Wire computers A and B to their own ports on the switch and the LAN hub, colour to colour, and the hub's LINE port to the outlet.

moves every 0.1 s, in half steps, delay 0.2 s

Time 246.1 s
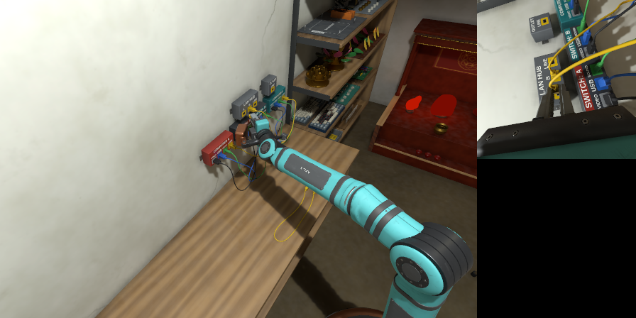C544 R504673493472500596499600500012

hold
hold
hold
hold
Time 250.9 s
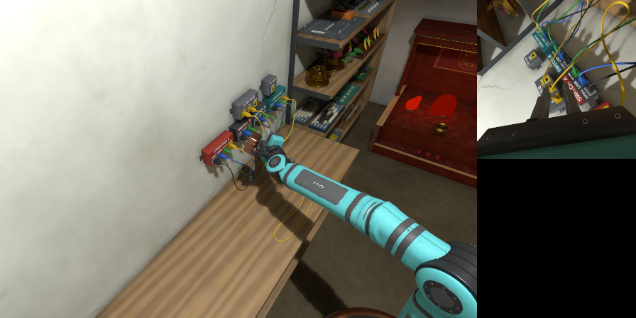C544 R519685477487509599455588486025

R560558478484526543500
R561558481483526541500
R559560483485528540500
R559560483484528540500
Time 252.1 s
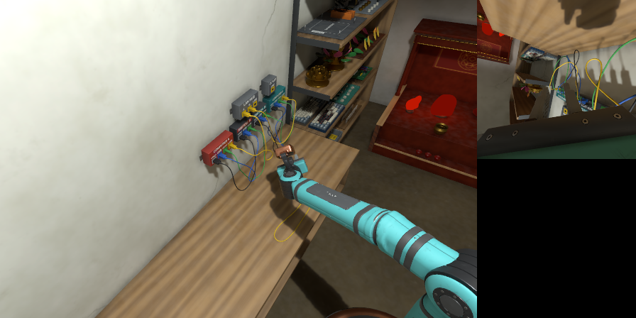C544 R547715470518535592407536504028

R551568488490538533500
R549568490489540534500
R547570488490540533500
R543572489490540532500
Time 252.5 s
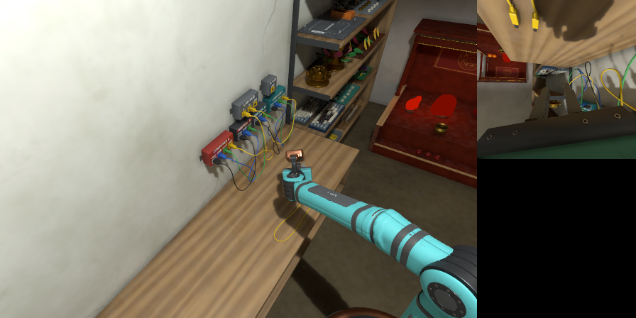C544 R554725468526543586404520519028

R539570490490538528500
R533566490490534525500
R525558492492526517500
R514550493493518508500
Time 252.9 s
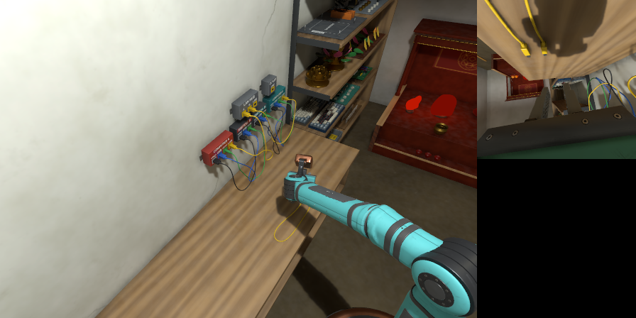C544 R561737467536554577408504539028

R509532495
hold
hold
hold
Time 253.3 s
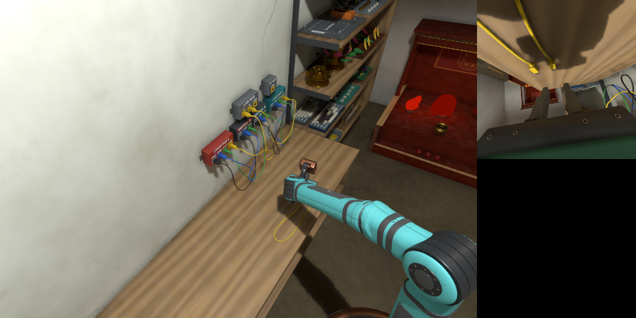C544 R564746466540559570414500550028

hold
R500510500498500501500
R501524502
R501534506497502502500
R503538505
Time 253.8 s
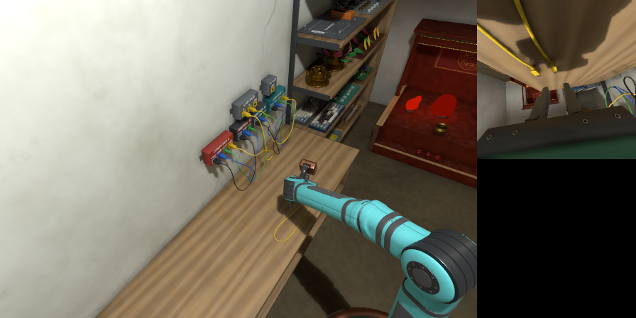C544 R564748466541560569414500551028

R502540503
R503544501
R500538500
R499530498
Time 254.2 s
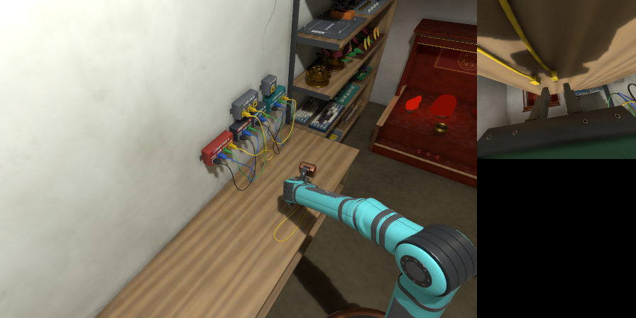C544 R565754467541561568414500552028

R501516497
hold
hold
R501500497500500500472
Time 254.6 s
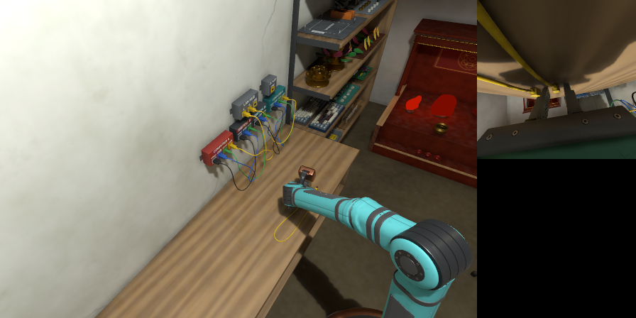C544 R565759467541561568414500551028

hold
hold
hold
hold
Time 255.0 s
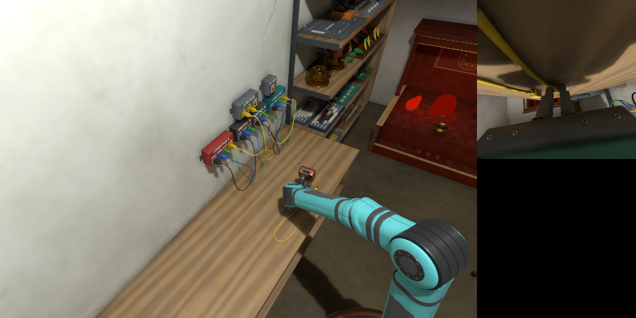C544 R565759467541561568414500551012

hold
R500470500498506504500
R498440504495510510500
R492404510488516519500
R485384514484518527500
R479378519479518533500
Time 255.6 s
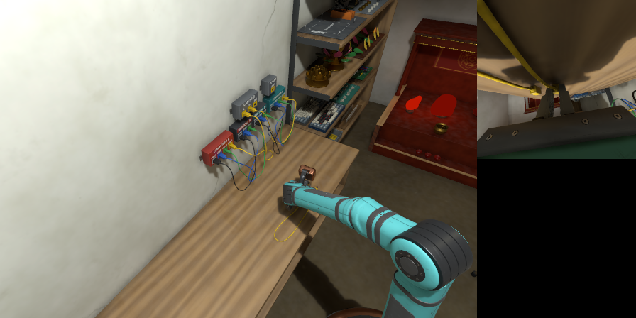C544 R565756468541562566415499553012

R475382523475514537500
R471388524476508541500
R470396526475504543500
R468402527476500543500
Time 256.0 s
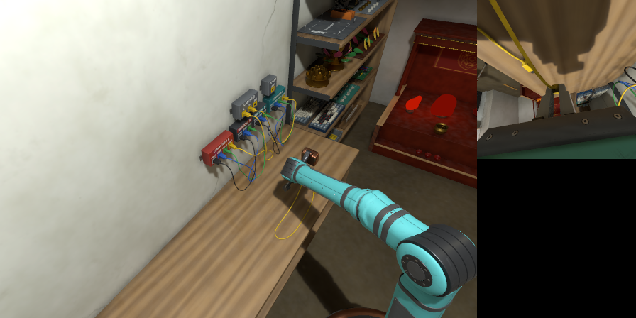C544 R562738470536575555422492562012

R466408528476496543500
R465412527480490544500
R466416527483486544500
R466420527486484544500
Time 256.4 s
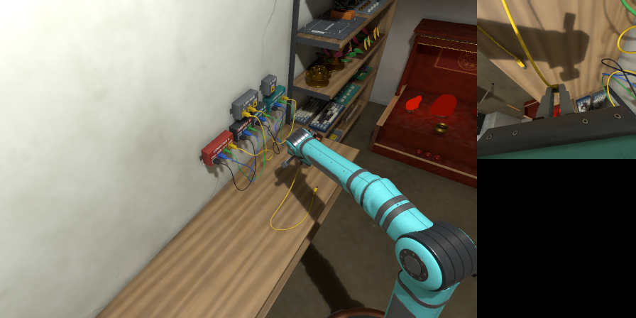C544 R556721476515590542426482565012

R465426527488482544500
R465430527489480543500
R466432525492478543500
R467436526494476543500
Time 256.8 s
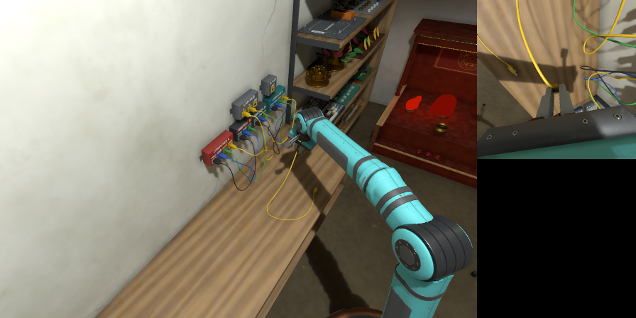C544 R551709481489593534426469560012

R465440527496476544500
R466442528498476544500
R466444525499474543500
R467448526501474543500
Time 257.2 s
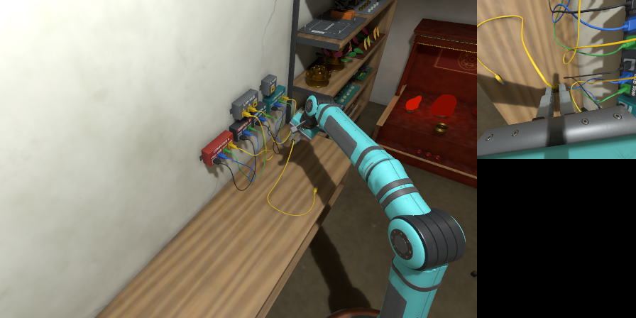C544 R545699485463589527428454552012

R467448526503474544500
R469450525504474543500
R469452525506476543500
R468454525509476544500
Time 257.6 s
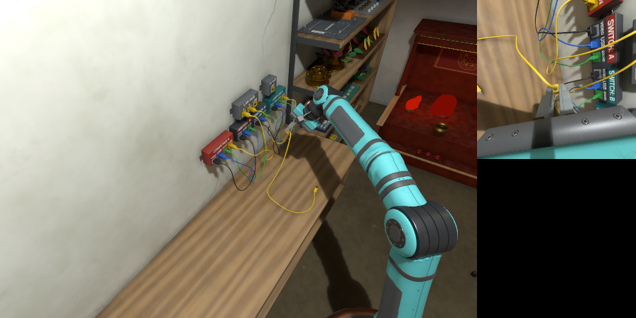C544 R540691490440577521434438542012

R468458524510476543500
R466460525512478544500
R466460526513478543500
R467464527512480543500
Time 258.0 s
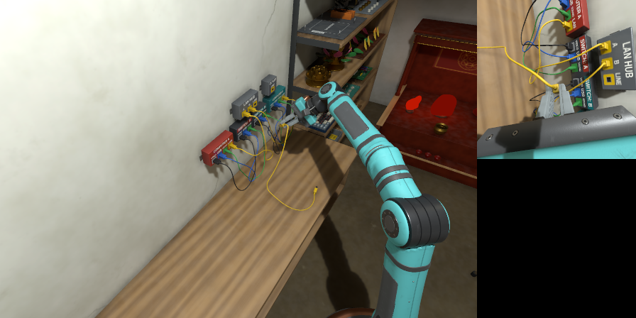C544 R535684494421560514445422530012

R468464526514480543500
R466468526514482545500
R466468526517482545500
R465472529516484546500
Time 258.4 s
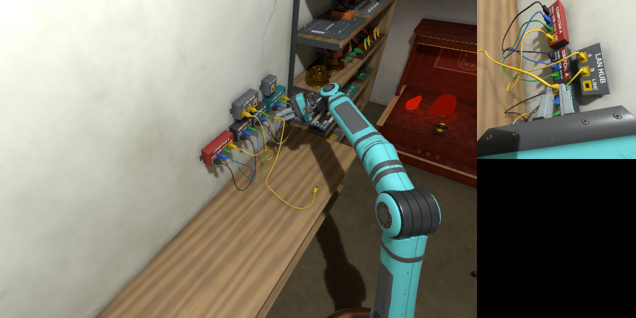C544 R529679499408539508462409519012

R463474529516486546500
R462478527516488541500
R462480526515490537500
R462486526513492527500
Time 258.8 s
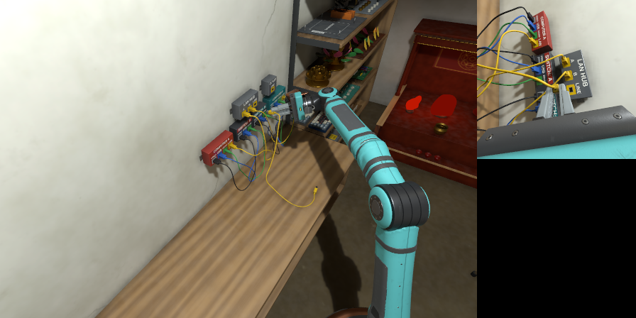C544 R523675504401515501485401508012

R464490526508494516500
R473494517505496506500
hold
R493494500502498501500
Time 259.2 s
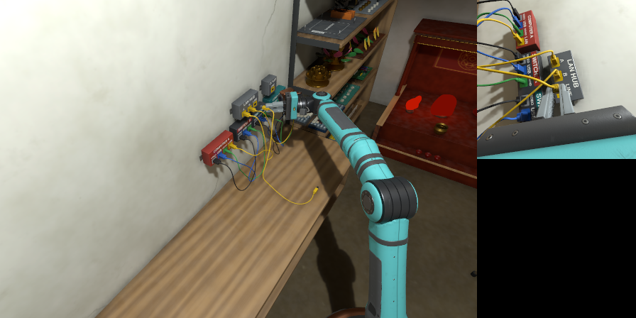C544 R518673508400502498498400502012

hold
R500498497
hold
hold
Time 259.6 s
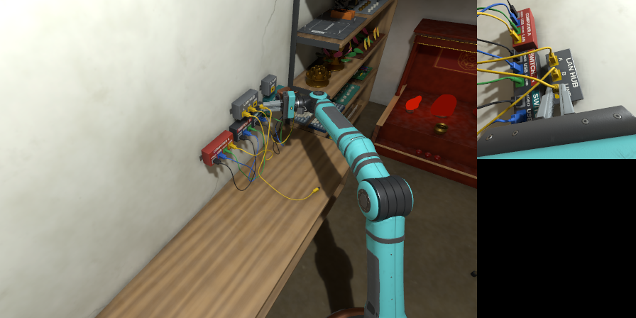C544 R516673510400500496500400501012

hold
hold
hold
R496496499500502500500
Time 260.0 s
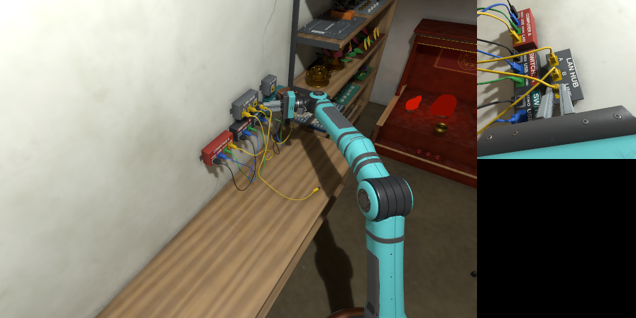C544 R516673510400500496500400501012

R491494503
R487494506
R485494505
R486496507
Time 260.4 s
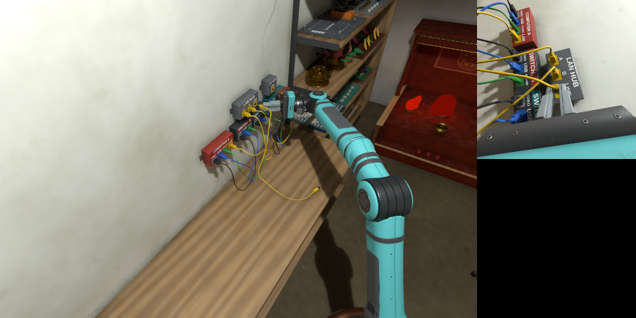C544 R516673510400500497500400501012

R485496509
R483496509
R482498510500502500500
R479500508
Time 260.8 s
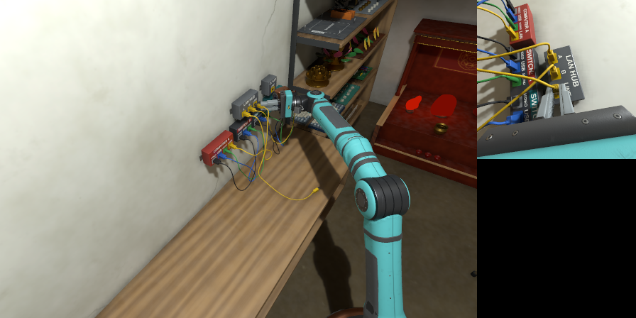C544 R513673511400500497499400501012

R478500510500504500500
R476500509
R476500510
hold
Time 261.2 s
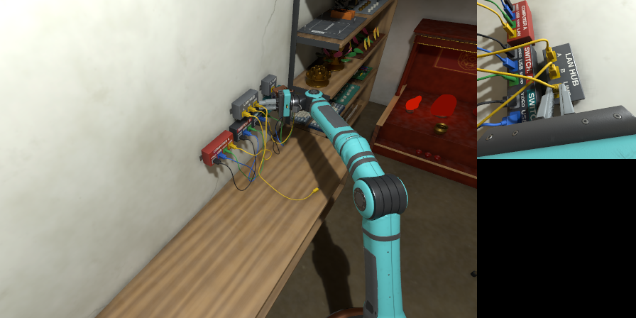C544 R512672513400500497500400501012

R484500505
R493498501500502500500
R504498497500500500500
R504498495
hold
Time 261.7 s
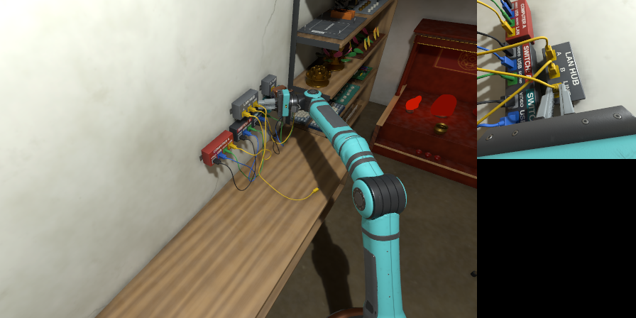C544 R511672513400500497500400500012

hold
hold
R500498496499500498513
hold
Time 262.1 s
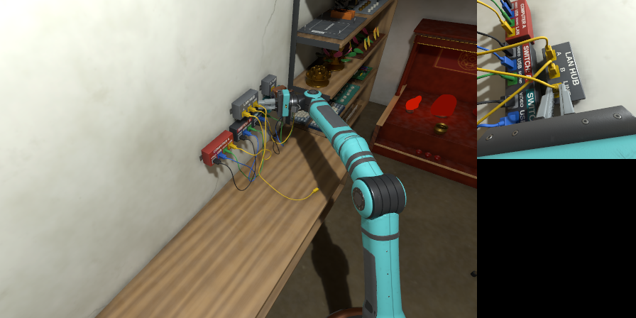C544 R511673513400500497500400500012

hold
hold
R507496497
R516496499
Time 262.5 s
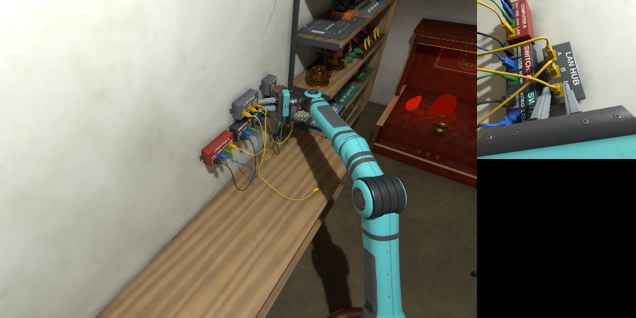C544 R511673513400501497499400501025

R531496495500502497500
R547498491497506490500
R559500484494510480500
R563504479489514469500
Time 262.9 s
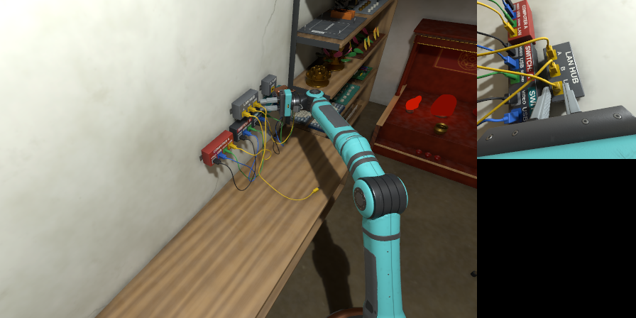C544 R515673513400502498498400501025

R561506473487516462500
R557510471486518456500
R554512469486518456500
R549514467484520455500
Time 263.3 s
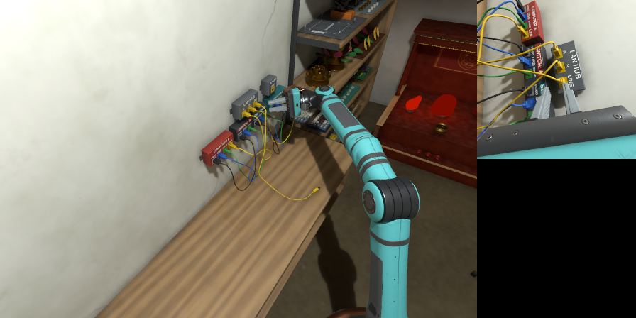C544 R525674510402520506480402509025

R546516466487520456500
R543516465486522456500
R543518464488522457500
R542520464488524457500
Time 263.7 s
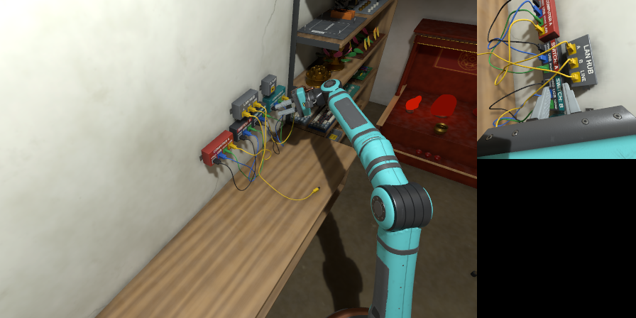C544 R532677506410541512461410519025

R544522462489526456500
R542524460491526457500
R541524459493526458500
R541526458494528457500
